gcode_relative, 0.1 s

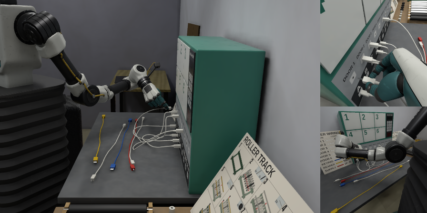R 501 -392 963, 42 -50 -76, -77 -64 -1, 0, tips 16 36 123, 16 59 124, 6 45 63, -11 43 56, -22 42 51. Base. Camera -658 -1233 1386, 76 58 -28, 61 -79 2

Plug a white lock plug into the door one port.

G91 G1 X0.8 Y-0.4 Z-0.3 A0.0 B0.0 C0.0 S0.0
M100 (thumb) -0.4 -1.0 0.8
M100 (index) -0.2 0.9 0.4
